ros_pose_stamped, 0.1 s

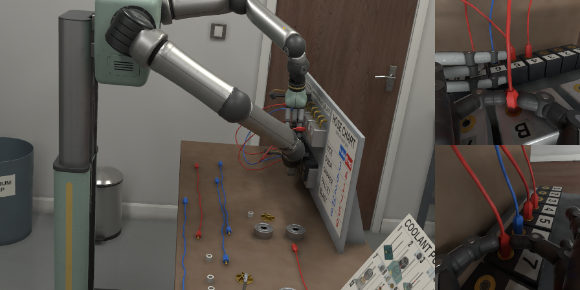R 646 114 85, 17 86 -47, 0 48 88, 9, tips 0 -18 130, 23 78 145, 0 9 130, -23 77 145. L 646 144 214, 12 24 -96, 18 95 26, 10, tips 0 19 127, 23 -85 143, 0 -9 128, -23 -78 145. Base. Camera 236 -1805 818, 7 94 -34, 100 -4 9
right_pose: {position: {x: 0.6457, y: 0.1135, z: 0.0851}, orientation: {x: 0.043, y: 0.857, z: 0.508, w: 0.076}}
right_gripper: {position: 0.0094}
right_thumb: {thumb_x: 0.0000, thumb_y: -0.0183, thumb_z: 0.1299}
right_index: {index_x: 0.0230, index_y: 0.0780, index_z: 0.1450}
right_middle: {middle_x: 0.0000, middle_y: 0.0088, middle_z: 0.1300}
right_ring: {ring_x: -0.0230, ring_y: 0.0774, ring_z: 0.1451}
left_pose: {position: {x: 0.6461, y: 0.1439, z: 0.2139}, orientation: {x: 0.096, y: 0.986, z: 0.129, w: 0.050}}
left_gripper: {position: 0.0097}
left_thumb: {thumb_x: 0.0000, thumb_y: 0.0188, thumb_z: 0.1269}
left_index: {index_x: 0.0230, index_y: -0.0848, index_z: 0.1427}
left_middle: {middle_x: 0.0000, middle_y: -0.0086, middle_z: 0.1282}
left_ring: {ring_x: -0.0230, ring_y: -0.0778, ring_z: 0.1449}
base: {forward: 0.0000, left: 0.0000, turn_left: 0.000}

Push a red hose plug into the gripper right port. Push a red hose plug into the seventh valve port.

right_pose: {position: {x: 0.6465, y: 0.1125, z: 0.0849}, orientation: {x: 0.042, y: 0.857, z: 0.508, w: 0.076}}
right_gripper: {position: 0.0087}
right_thumb: {thumb_x: 0.0000, thumb_y: -0.0178, thumb_z: 0.1292}
right_index: {index_x: 0.0230, index_y: 0.0781, index_z: 0.1449}
right_middle: {middle_x: 0.0000, middle_y: 0.0088, middle_z: 0.1290}
right_ring: {ring_x: -0.0230, ring_y: 0.0781, ring_z: 0.1452}
left_pose: {position: {x: 0.6451, y: 0.1412, z: 0.2126}, orientation: {x: 0.099, y: 0.986, z: 0.128, w: 0.048}}
left_gripper: {position: 0.0095}
left_thumb: {thumb_x: 0.0000, thumb_y: 0.0178, thumb_z: 0.1266}
left_index: {index_x: 0.0230, index_y: -0.0877, index_z: 0.1415}
left_middle: {middle_x: 0.0000, middle_y: -0.0095, middle_z: 0.1280}
left_ring: {ring_x: -0.0230, ring_y: -0.0783, ring_z: 0.1445}
base: {forward: -0.0001, left: 0.0000, turn_left: 0.000}
